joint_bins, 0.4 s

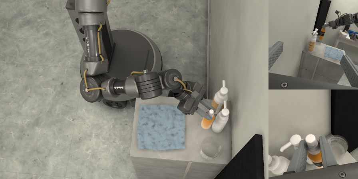R joints 7 51 20 110 -62 -49 -93, 550 -582 239, 78 -25 -57, -30 -95 0, 24. L joints 33 31 -23 135 -55 -14 -105, 450 39 361, 34 -93 -13, -94 -34 -1, 110. Torso joints 811. Camera 439 -1023 1404, -14 38 -91, 98 20 -7

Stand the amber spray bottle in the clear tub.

145 131 123 84 155 137 91 41 128 128 128 128 128 128 129 255 128
